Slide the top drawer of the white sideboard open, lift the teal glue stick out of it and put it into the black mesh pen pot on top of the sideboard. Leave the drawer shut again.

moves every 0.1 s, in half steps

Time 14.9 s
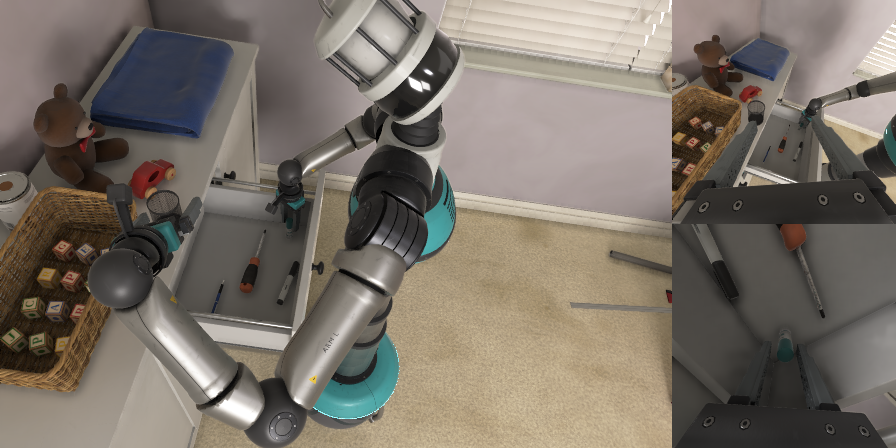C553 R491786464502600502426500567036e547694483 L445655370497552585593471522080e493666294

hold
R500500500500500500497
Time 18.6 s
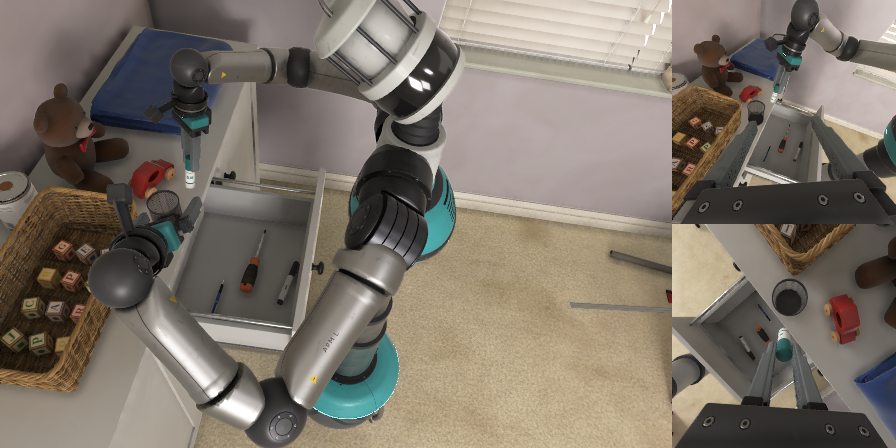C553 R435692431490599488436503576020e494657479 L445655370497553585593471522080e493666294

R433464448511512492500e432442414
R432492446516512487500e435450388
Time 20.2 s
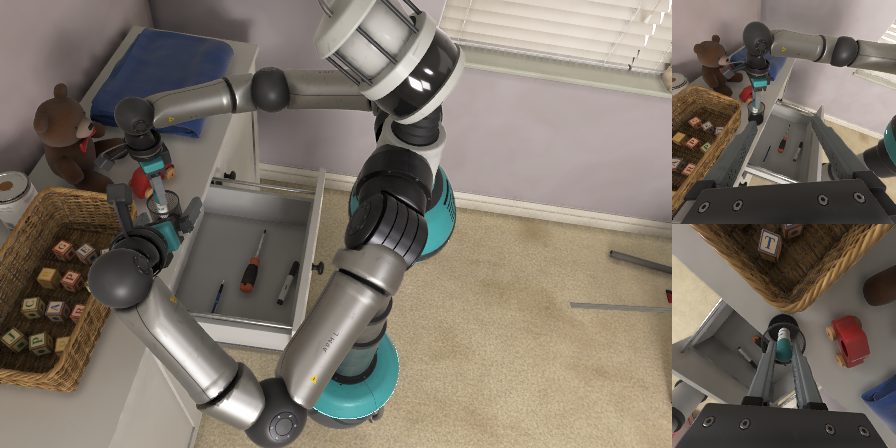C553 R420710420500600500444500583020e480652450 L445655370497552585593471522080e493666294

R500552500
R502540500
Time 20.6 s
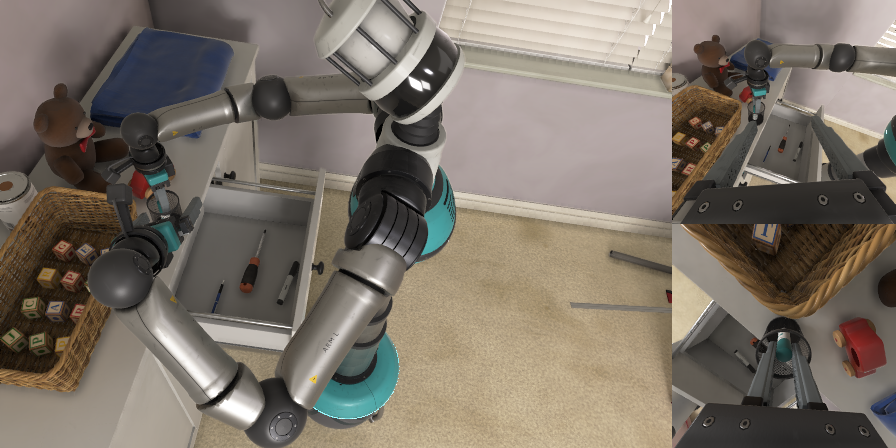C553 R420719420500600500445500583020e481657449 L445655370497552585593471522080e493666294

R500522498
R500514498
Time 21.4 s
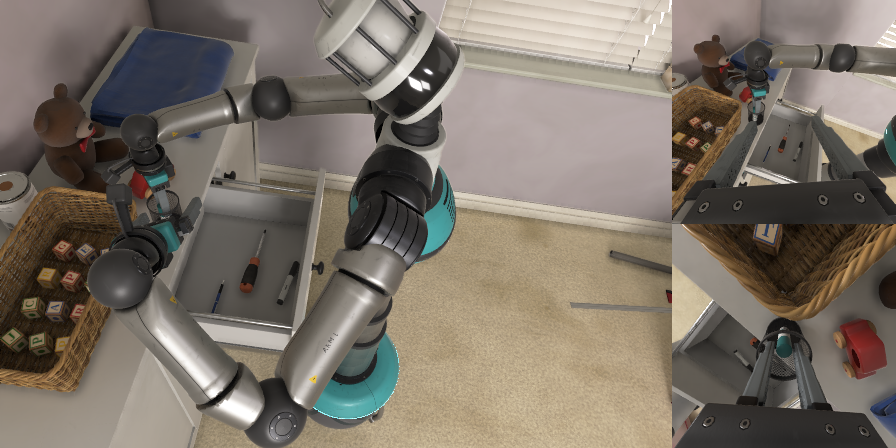C553 R420717420500600500444500583026e481657448 L445655370497552585593470522080e493666294

R500426502
R507424503498500500500
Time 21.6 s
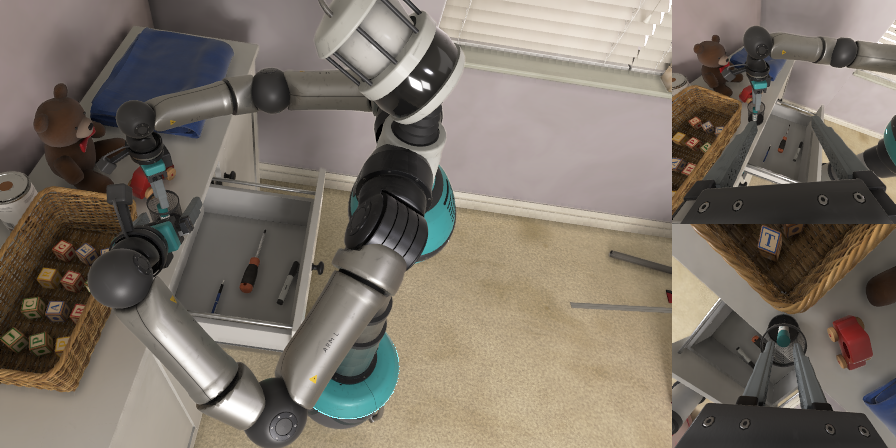C553 R420709420500600500444500583026e480653450 L445655370497552585593471522080e493666294

R532444516492498500500
R563472530485498497497e532526589
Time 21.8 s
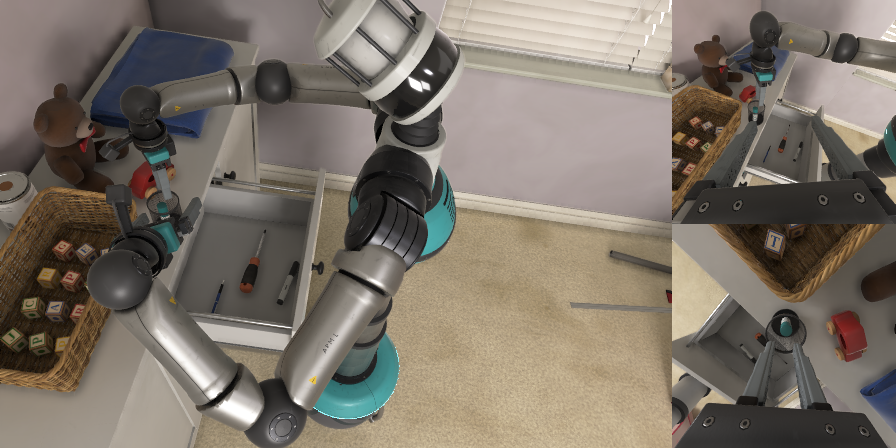C553 R424703422500600496443503582026e481652456 L445655369497552585593470522080e493666294

R586496544481498498500
R595512546481496496500
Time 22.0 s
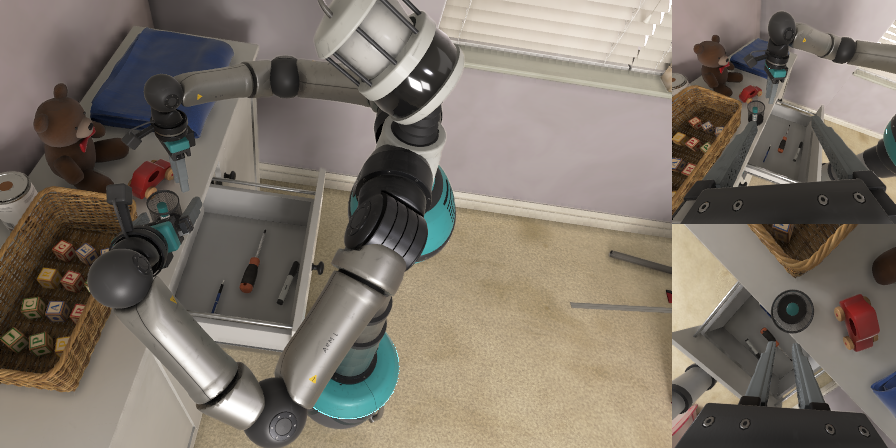C553 R434703427500599490442508581023e487656467 L445655370497552585593470522080e493667294

R599518548479494496500
R601518547479496496496
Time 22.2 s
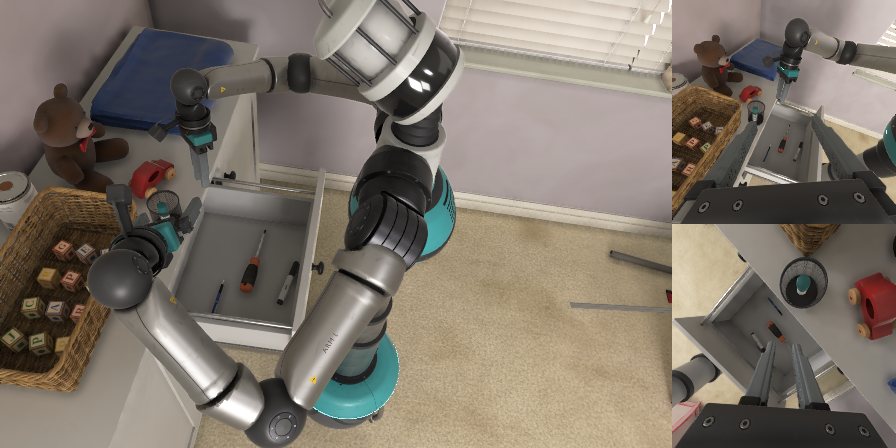C553 R444705432501598482441515579020e495661478 L445655369497552585593470522080e493666294

R601516549479496496500
R599516548476494494500
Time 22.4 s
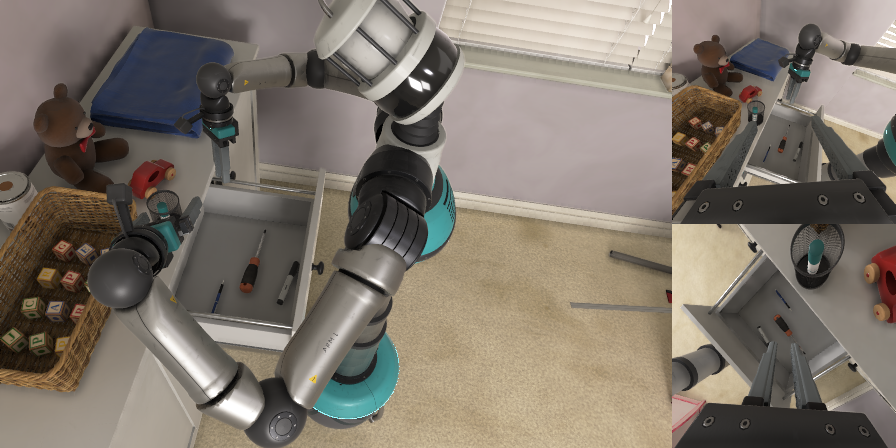C553 R455707437502597475440521577019e505664488 L445655370497552585593470522080e493666294

R599516548476494494500
R599516548479496496496
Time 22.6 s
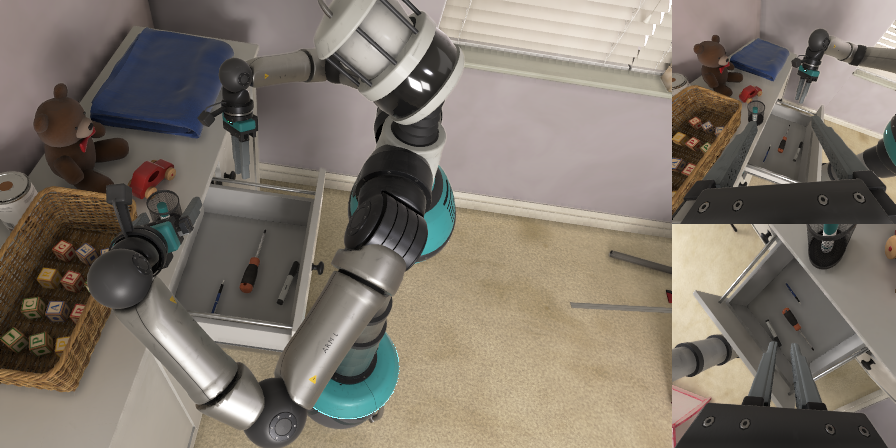C553 R465709442504594467439529574016e516665496 L445655370497552585593470522080e493666294

R601518545479496498500
R600518543479498498500
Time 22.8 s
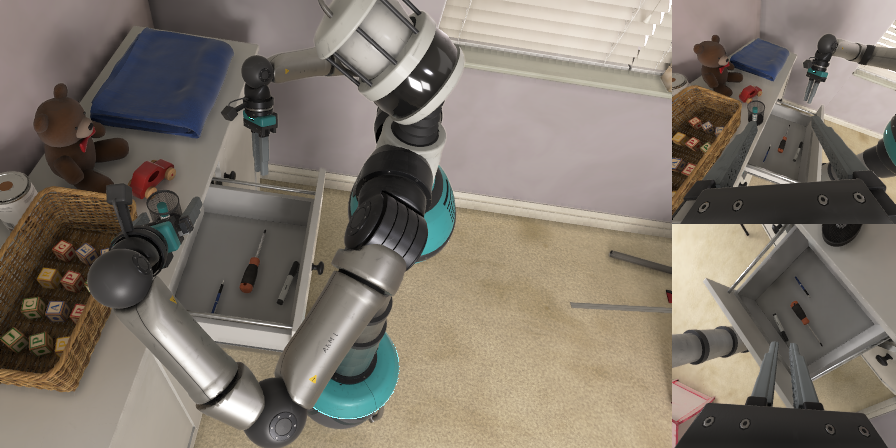C553 R476711447505591460438534570015e529663502 L445655370497552585593470522080e493666294

R601520537480500500500
R603526528482502503497
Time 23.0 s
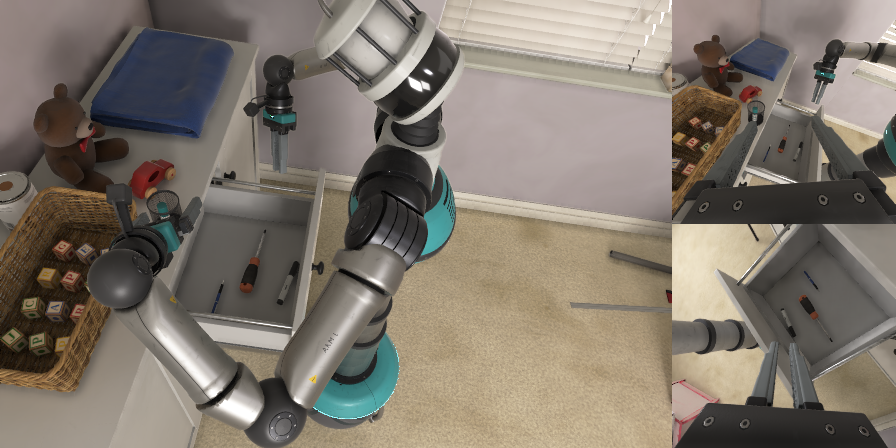C553 R487713451504588453438539568012e542658507 L445655370497552585593470522080e493666294

R604530518485506505500
R602534510485510507497
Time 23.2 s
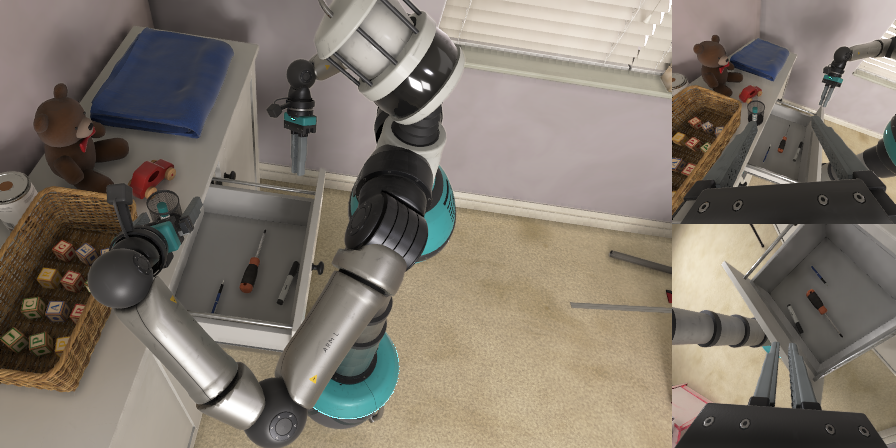C553 R498716452500586449439541568009e555649509 L445655370497552585593470522080e493666294

R600538501488514511500
R597540493490518512497
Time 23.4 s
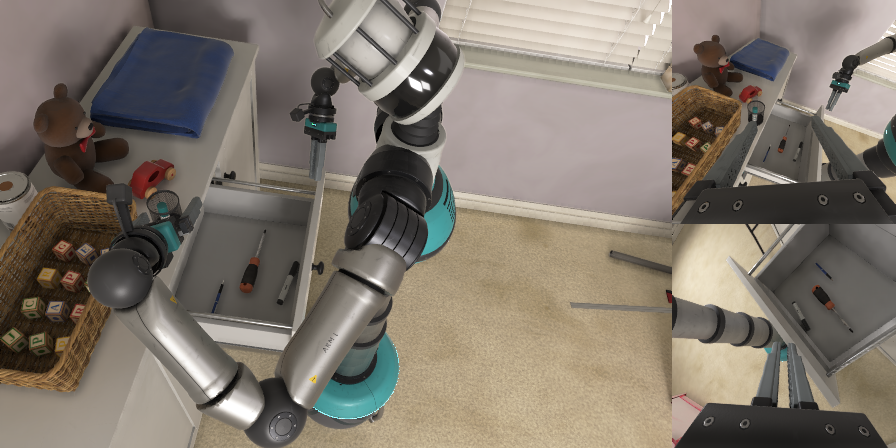C553 R509721452494583445441541569005e562637509 L445655370497552585593470522080e493666294

R593542486491522514500
R584546483493522518497
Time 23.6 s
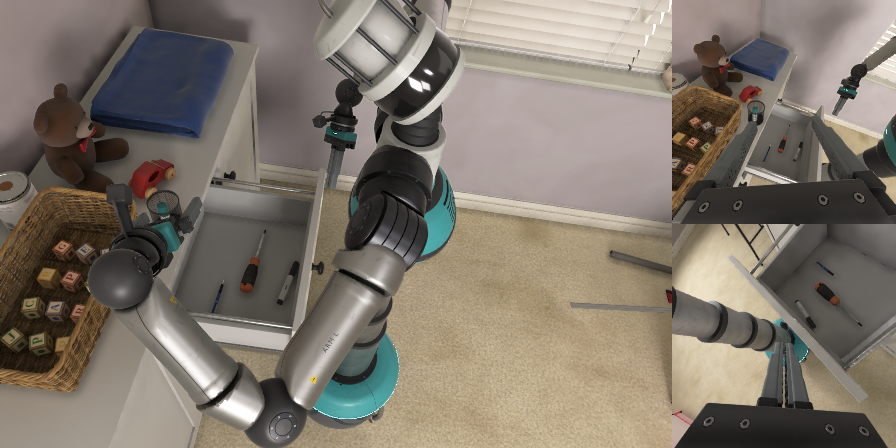C553 R519726451485581443445541573000e566628508 L445655370497552585593470522080e493666294

R562544486499522516500
R538542486503520514500
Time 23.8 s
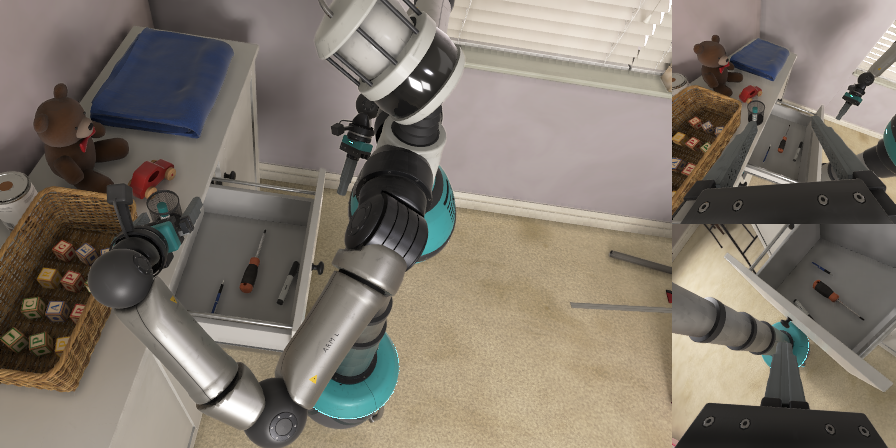C553 R525731449476580445449537577000e567626508 L445655370497552585593471522080e493666294

R528542486503518514500e511534502
R518538488503514514500
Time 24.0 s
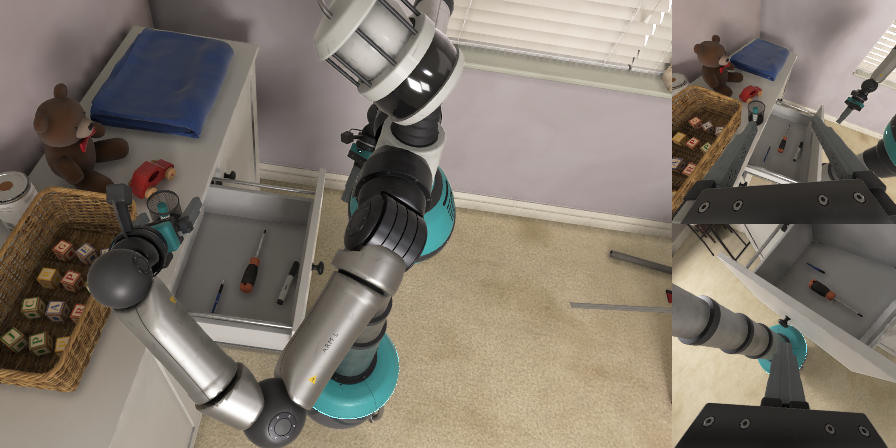C553 R528735448468579448452534581000e568630508 L445656370497552585593471522080e493667294

R504532491506512511500
R496530493507510507500
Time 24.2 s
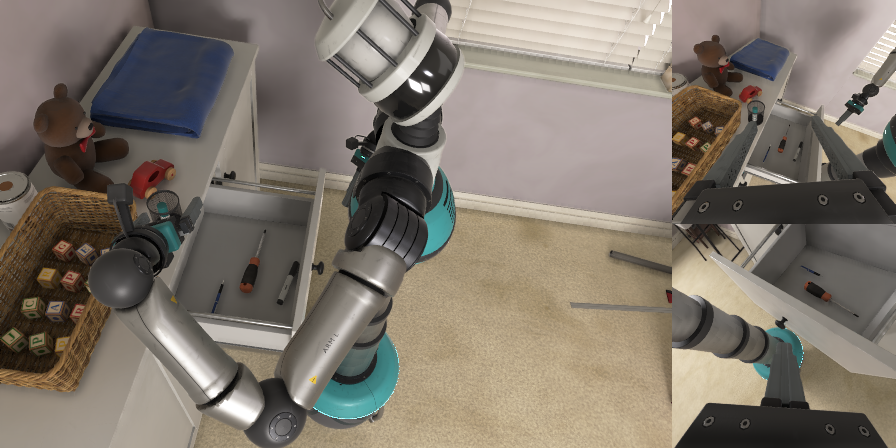C553 R528739447463579451454530583000e567634508 L445655370497552585593471522080e493667294

R495530493507510505500
R495528493507510507500
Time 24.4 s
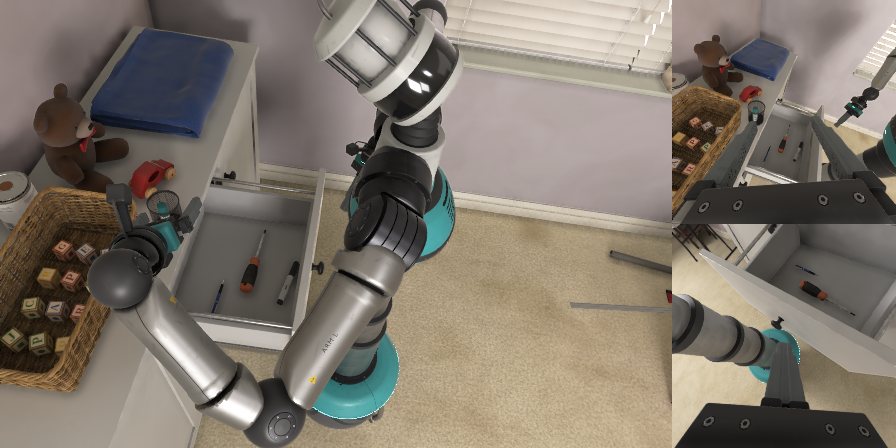C553 R527742446460579454456527586000e566638509 L445655370497552585593471522080e493667294

R490536490510514510500
R475554485517518515500
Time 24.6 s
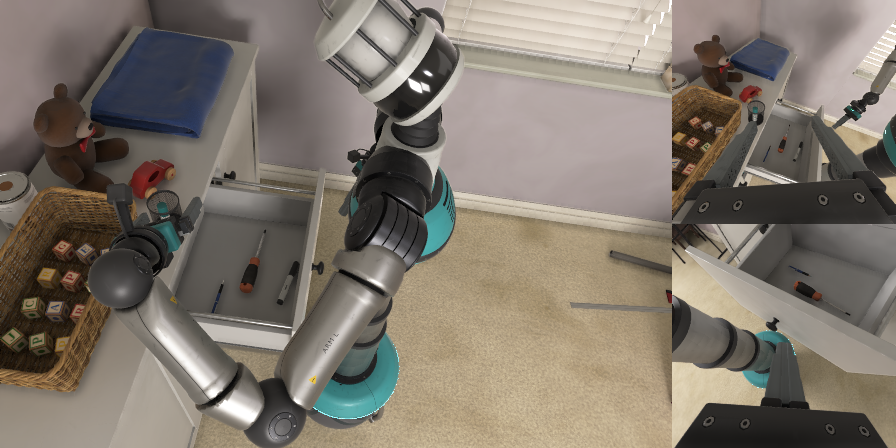C553 R525746445454579460460521589000e566643508 L445655370497552585593471522080e493667294

R466566480520522517500e509610476
R466568480522524516500
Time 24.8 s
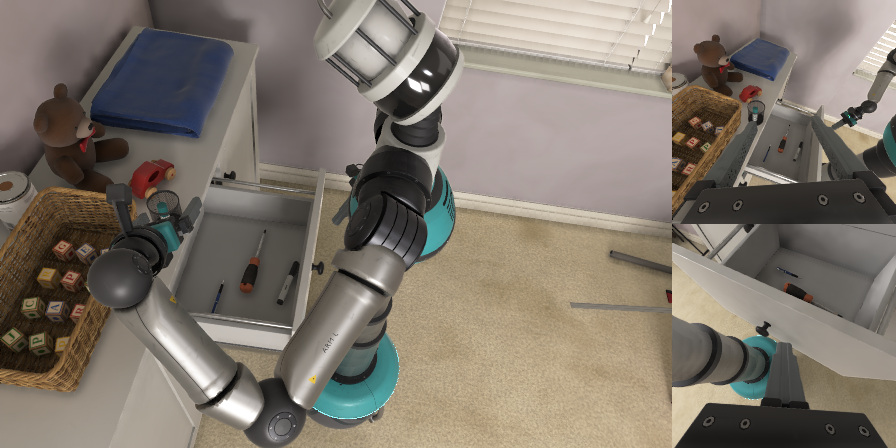C553 R521754442446579471467512594000e567655506 L445655370497552585593470522080e493667294

R473560485519524515500
R475546487517518513500
